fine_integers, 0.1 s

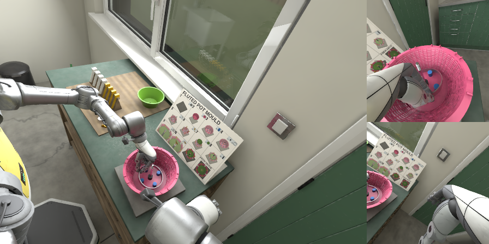R 449 -463 333, 0 0 -100, 100 0 0, 104, tips 9 -10 133, 25 112 135, 6 113 135, -11 113 131. L 500 -141 71, -39 -8 -92, -63 75 20, 0, tips 17 -44 135, 18 -58 135, 7 -48 68, -11 -47 60. Base. Camera 237 -513 867, 55 46 -70, 77 -60 22
44930,-46281,33287,-22200,-22203,22,10370,876,-998,13307,2487,11226,13491,649,11269,13534,-1136,11309,13134,49970,-14099,7086,9882,-25544,-860,0,1749,-4444,13454,1780,-5789,13533,700,-4847,6756,-1080,-4710,6000,0,0,0

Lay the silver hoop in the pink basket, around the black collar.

44931,-46285,33280,-22206,-22211,47,10370,877,-993,13308,2491,11221,13493,655,11266,13535,-1140,11305,13136,50079,-13939,6840,9879,-25544,-858,0,1769,-6147,12825,2080,-3935,12741,694,-4896,6695,-1078,-4707,6008,-2,0,0
